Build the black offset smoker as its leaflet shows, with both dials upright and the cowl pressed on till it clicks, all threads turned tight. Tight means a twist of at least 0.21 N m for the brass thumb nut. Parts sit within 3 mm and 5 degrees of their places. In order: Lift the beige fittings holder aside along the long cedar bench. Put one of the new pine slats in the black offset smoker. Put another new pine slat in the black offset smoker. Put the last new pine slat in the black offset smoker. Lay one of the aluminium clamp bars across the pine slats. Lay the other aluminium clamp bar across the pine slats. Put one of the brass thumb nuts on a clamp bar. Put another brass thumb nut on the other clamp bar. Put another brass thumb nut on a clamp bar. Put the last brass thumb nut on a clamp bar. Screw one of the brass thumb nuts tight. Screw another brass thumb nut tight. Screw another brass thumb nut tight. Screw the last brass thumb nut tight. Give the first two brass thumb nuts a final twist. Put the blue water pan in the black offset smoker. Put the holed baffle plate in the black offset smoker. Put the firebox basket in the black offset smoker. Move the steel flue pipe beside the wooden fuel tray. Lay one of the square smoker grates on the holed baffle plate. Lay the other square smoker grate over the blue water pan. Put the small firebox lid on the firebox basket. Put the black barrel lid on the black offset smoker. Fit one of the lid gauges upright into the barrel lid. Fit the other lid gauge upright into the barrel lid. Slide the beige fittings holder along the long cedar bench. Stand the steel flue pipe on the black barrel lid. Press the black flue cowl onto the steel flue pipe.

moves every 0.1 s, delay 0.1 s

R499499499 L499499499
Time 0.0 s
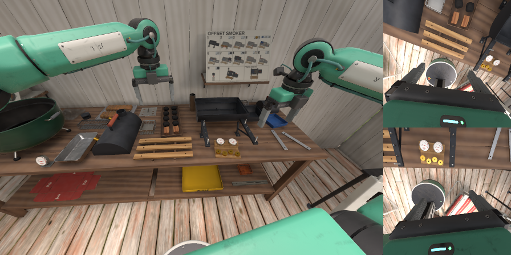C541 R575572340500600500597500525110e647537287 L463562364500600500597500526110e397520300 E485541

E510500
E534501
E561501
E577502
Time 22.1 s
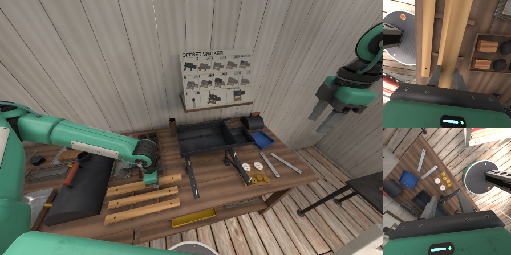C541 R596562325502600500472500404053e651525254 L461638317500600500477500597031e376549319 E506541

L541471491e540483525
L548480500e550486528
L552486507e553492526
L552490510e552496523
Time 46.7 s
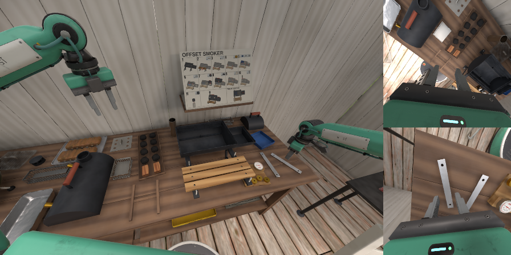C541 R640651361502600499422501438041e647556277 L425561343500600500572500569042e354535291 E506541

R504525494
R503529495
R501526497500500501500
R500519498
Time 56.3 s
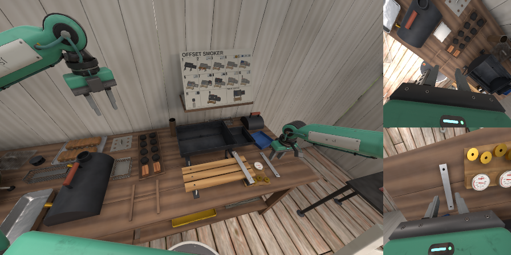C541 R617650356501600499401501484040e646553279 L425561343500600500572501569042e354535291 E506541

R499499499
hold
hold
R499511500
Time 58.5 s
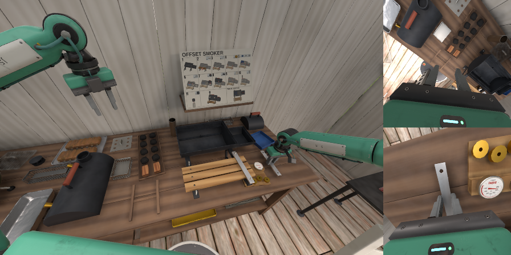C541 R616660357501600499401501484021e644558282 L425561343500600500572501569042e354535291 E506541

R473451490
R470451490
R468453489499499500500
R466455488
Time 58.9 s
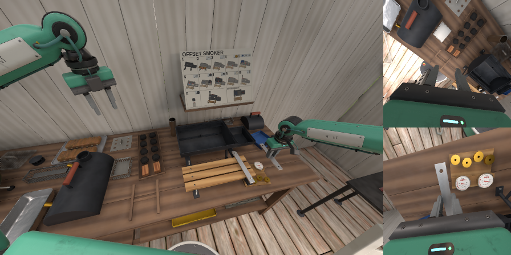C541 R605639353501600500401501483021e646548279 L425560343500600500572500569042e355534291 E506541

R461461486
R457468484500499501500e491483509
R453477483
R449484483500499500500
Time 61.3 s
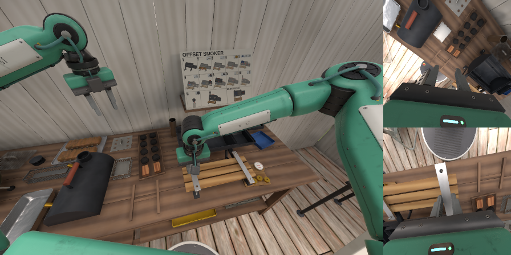C541 R501617319501600499403500477021e588530319 L425561343500600500572500569042e355535291 E506541

R501511502501500499500
R502521504502500499500
R502522503
R502517501
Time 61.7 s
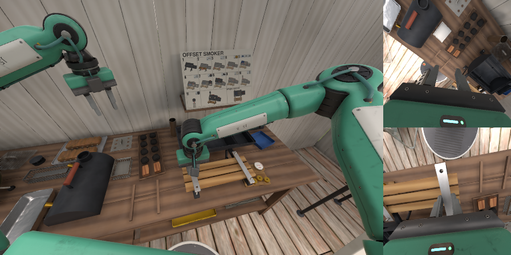C541 R502621321502600500403502477021e586533320 L425561343500600500572500569042e355535291 E506541

R501513499
R501509498
R501504498
hold
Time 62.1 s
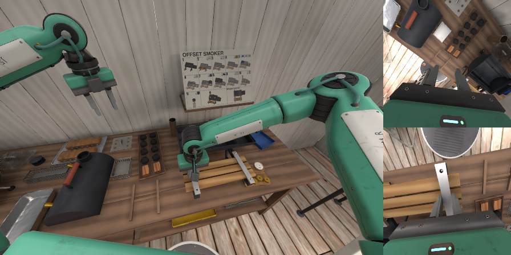C541 R502628321502600500403502477021e586536321 L425561343500600500572500569042e355535291 E506541

hold
R501499499
hold
hold
R502499499
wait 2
R501503499
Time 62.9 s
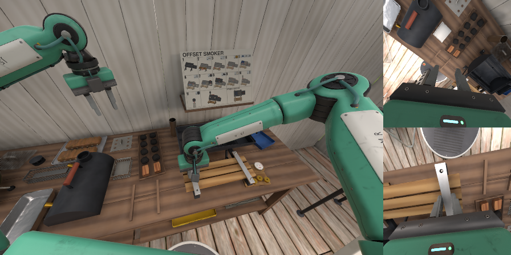C541 R502628321501600500403501478021e586537321 L425561343500600500572500569042e355535291 E506541

R501507499
R502509499
R502508499
hold
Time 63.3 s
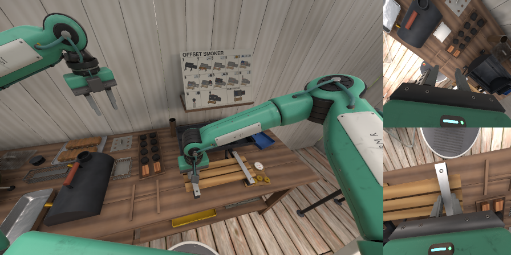C541 R502631321502600500403502478021e586538321 L425561343500600500572500569042e355535291 E506541

hold
hold
R501500499500500500513
hold
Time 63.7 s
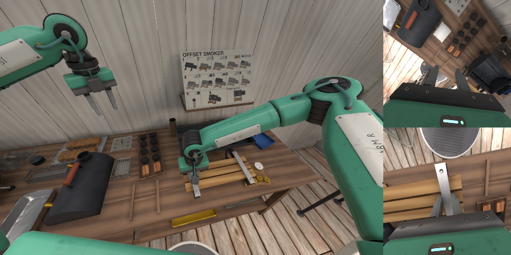C541 R502632321501600500403501478021e585539321 L425561343500600500572500569042e355535291 E506541

hold
R501499499
R504493500501501500500
R508482500501503500500e509486495
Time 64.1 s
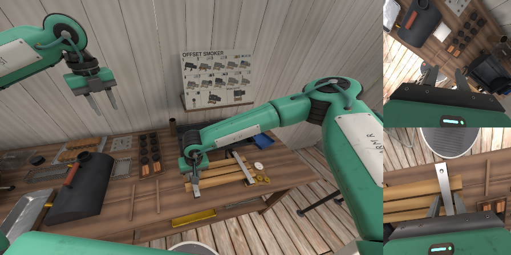C541 R503631321502600500402502478034e586539321 L425561343500600500572500569042e355535291 E506541

R521479502500507500500e521483490
R538486504500513500500
R550494506500518500504
R553498506500520500500
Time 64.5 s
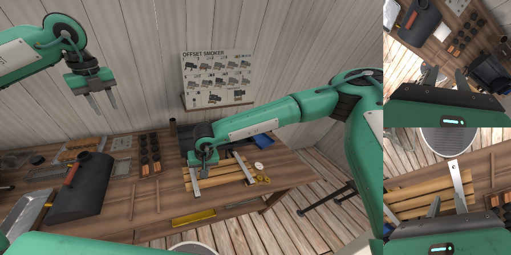C541 R514625322501600501400501492036e595533317 L426561343500600500572500569042e355535291 E506541

R553501506499520500500
R552502506499519499500e544499475
R552501506500519499500
R552501506501519499500
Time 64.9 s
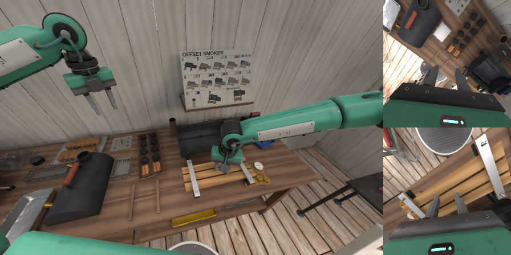C541 R536626325501600499402501521038e615533307 L425561343500600500572500569042e355535291 E506541

R553502506500519499500
R553501506500519500500e536504467
R553501507500520500500e532504467
R552501507500520499500e530505467
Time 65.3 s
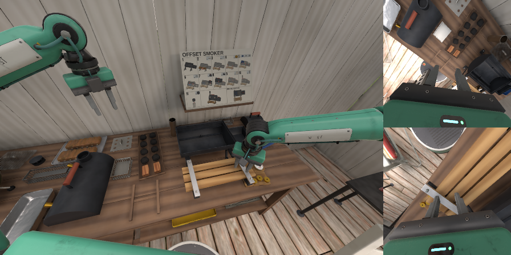C541 R558627328501600499413501549038e632535293 L425561343500600500572500569042e355535291 E506541

R551504506500519499500e530516467
R551509506500519499500e528523468
R549517506500519499500e521521474
R545524505500519500500e514516480
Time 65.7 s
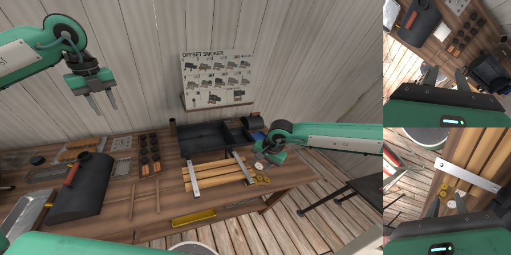C541 R580630331501600499430502572038e645541278 L425561343500600500572500569042e355535291 E506541

R539531505500519500500e512521484
R533535504500519499500e510527488
R526534502501517499500e505523494
R519527501501513500500e501513499
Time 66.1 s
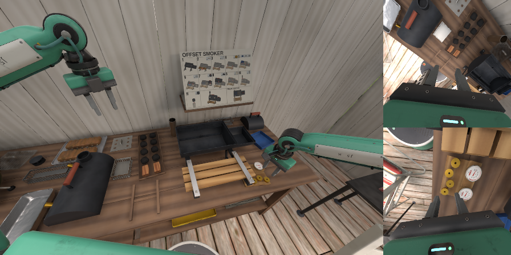C541 R596644333501600498453502588038e651550270 L425561343500600500572500569042e354535291 E506541

R512517501500508500500
R505507500
hold
hold
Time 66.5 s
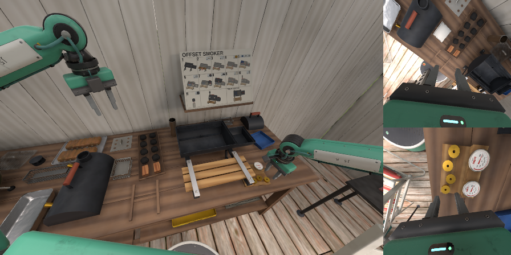C541 R601651333501600498462502593038e651554269 L425561343500600500572500569042e354535291 E506541

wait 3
R499498500
hold
R499499499
hold
hold
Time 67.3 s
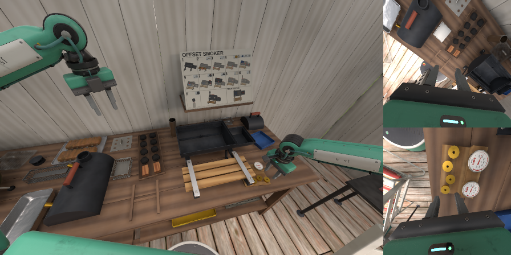C541 R600650333501600498462502593038e651554269 L425561343500600500572500569042e355535291 E506541

R498509496501500500500
R497520494
R498525494501500501500
R499525496
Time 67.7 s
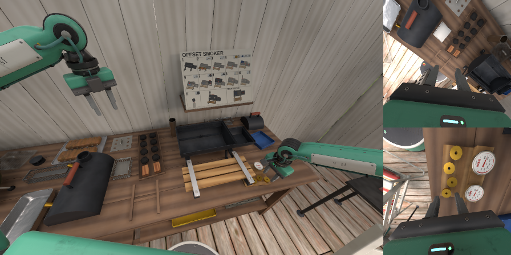C541 R600656332501600499462501593038e651555270 L425561343500600500572500569042e355535291 E506541

R500520497
R499513498
R499506499
hold
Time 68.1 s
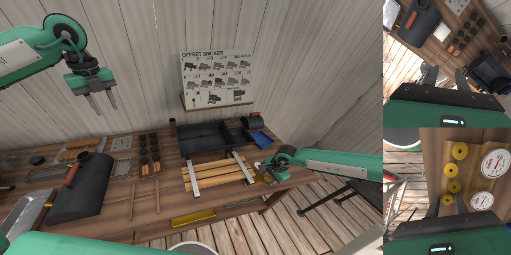C541 R599664331500600500462500592038e650560272 L425561343500600500572501569042e354535291 E506541

hold
R500499500501501500462
hold
R500499499500500500500
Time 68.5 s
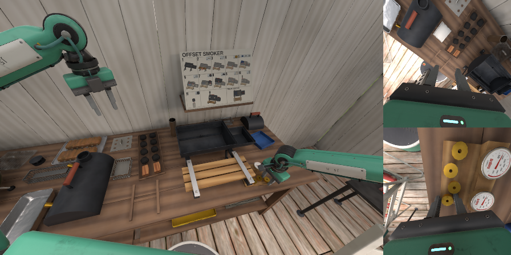C541 R599664331500600500463500593027e650560272 L425561343500600500572500569042e354535291 E506541

hold
hold
hold
R500487499500499500500
R498473498500497500500e502487496 Le501501502
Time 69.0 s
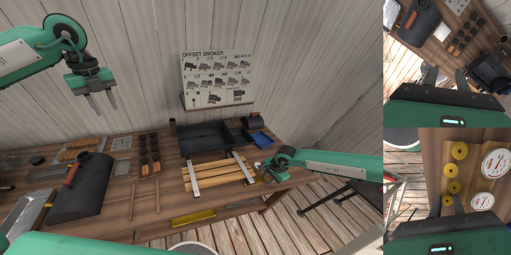C541 R599664331500600500462500593027e650560272 L425561343500600500572501569042e354535291 E506541

R491463495500490500500
R483458492500482499500
R477458490500479499500
R473461488500478500500
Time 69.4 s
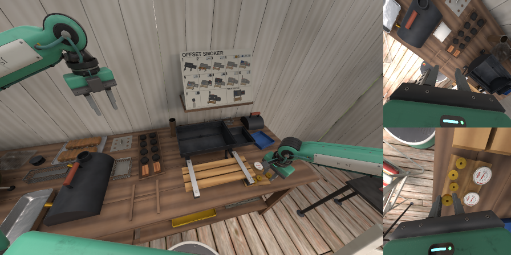C541 R594648329501600500446500584027e652554269 L425561343500600500572501569042e354535291 E506541

R469464486500478501500
R467466485500479500500e493483510
R466467485500479500500
R465469485500479500500
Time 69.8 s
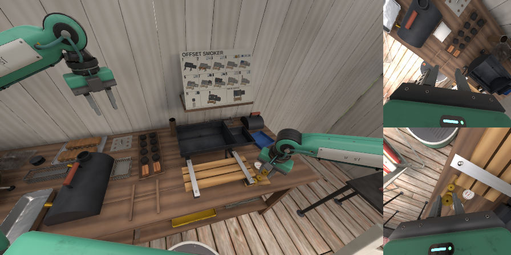C541 R581632324501600501422500563027e650547270 L425561343500600500572501569042e354535291 E506541

R466471485500479500500
R468473485499480500500
R474478487499484501500
R481484491500489501500
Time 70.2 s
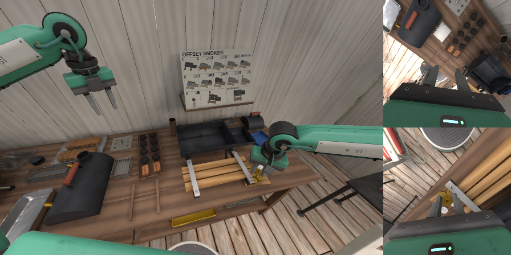C541 R566619317501600500406501534027e645540277 L425561343500600500572500569042e355535291 E506541

R490491495500494500500
R497496498500498500500
hold
hold
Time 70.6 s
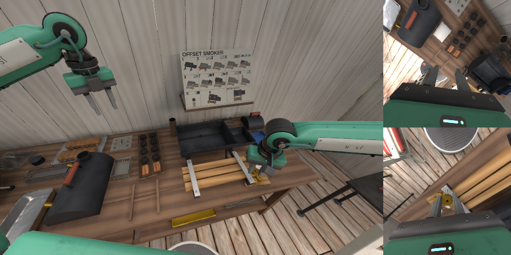C541 R563617316500600500404500529027e644538279 L425561343500600500572500569042e355535291 E506541

hold
hold
hold
R501500499
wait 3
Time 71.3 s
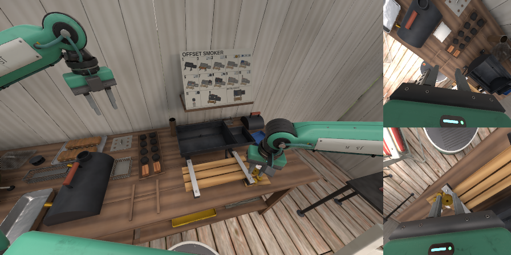C541 R563617316500600500404500529027e644539279 L425561343500600500572500569042e355535291 E506541

R500511498e497502505
R500521498500501500500e497507507
R500521499e499509506
R501516499e498508505
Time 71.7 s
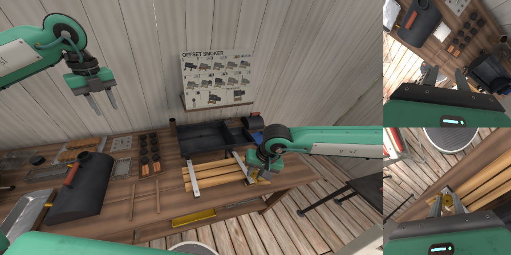C541 R563625316500600500405500530027e644541281 L425561343500600500572500569042e355535291 E506541

R501511499500500500500
R500509498
hold
R500508498
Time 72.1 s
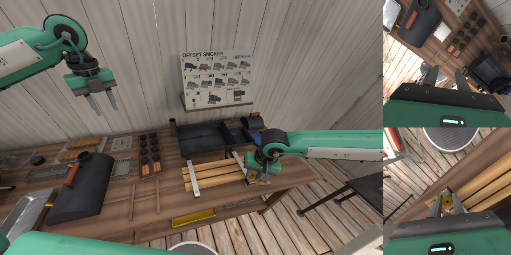C541 R564627317501600501405500530026e644543282 L425561343500600500572500569042e355535292 E506541

hold
hold
R500503498
R500496499
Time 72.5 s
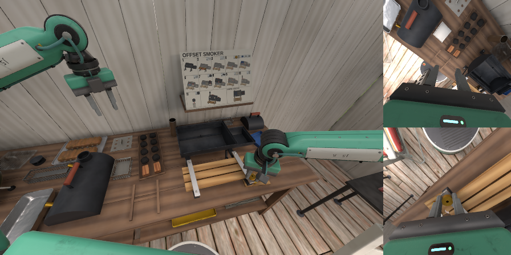C541 R563629316500600500405500530026e644543282 L425561343500600500572500569042e355535292 E506541

hold
R501496499
hold
hold
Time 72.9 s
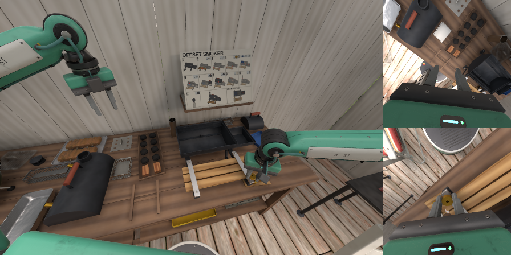C541 R563627316500600500405500530026e644543281 L425561343500600500572500569042e355535291 E506541

hold
R500500499
R500501499
R500502499
R500502499
R500502499
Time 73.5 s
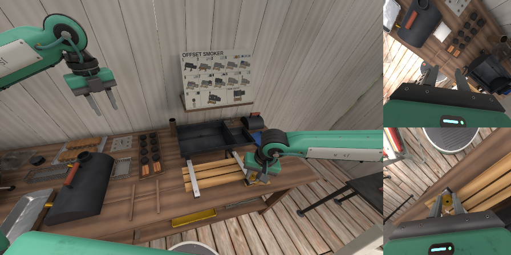C541 R563628316500600500405500530026e644543281 L425561343500600500572500569042e355535291 E506541

R501502499
R501503499
R501503499
R501503499
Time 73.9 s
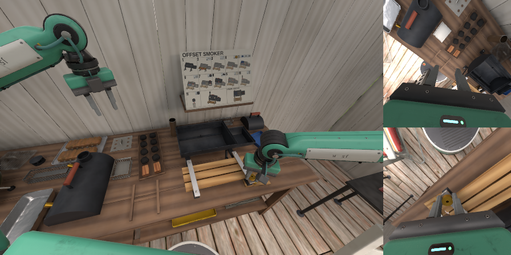C541 R563629316500600500405500530026e644544282 L425561343500600500572500569042e355535291 E506541

hold
hold
R501503499
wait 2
R501502499
hold
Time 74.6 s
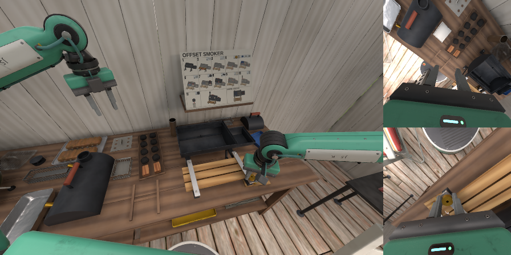C541 R563629316501600500405500530026e643544282 L425561343500600500572500569042e355535292 E506541

R500502500
R501503500
R502502500
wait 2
R503503500
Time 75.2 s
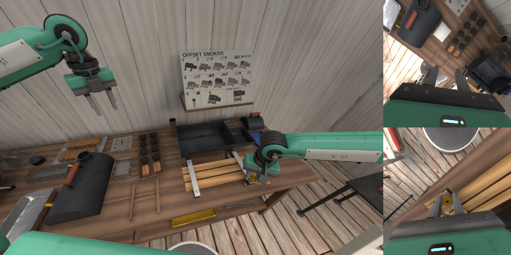C541 R564629317500600500405500530026e644544282 L425561343500600500572500569042e355535292 E506541

R503503499
R503502498
R502502498
R502503498
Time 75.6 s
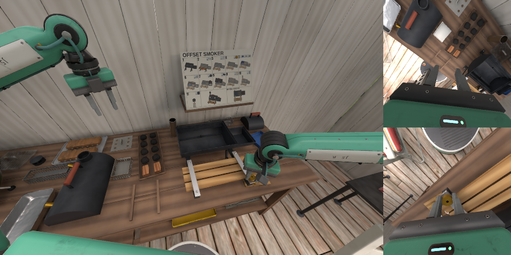C541 R564629316500600500405500530026e644544281 L425561343500600500572500569042e355535291 E506541

R501503497
hold
R500502497
R499502498
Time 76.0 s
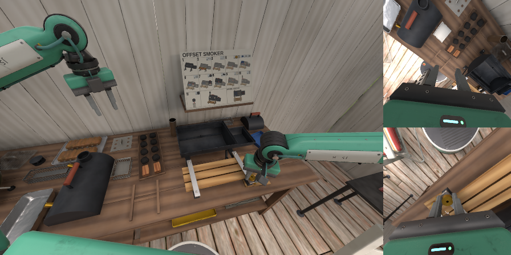C541 R563629316500600501405500530026e644544281 L425561343500600500572500569042e355535291 E506541

R499503498
hold
R499502499
R499502500
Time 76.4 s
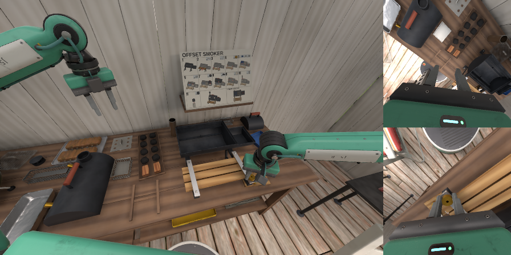C541 R563629316501600501405501530026e643544282 L425561343500600500572500569042e355535291 E506541

hold
R499503501
R500502502
R501502502
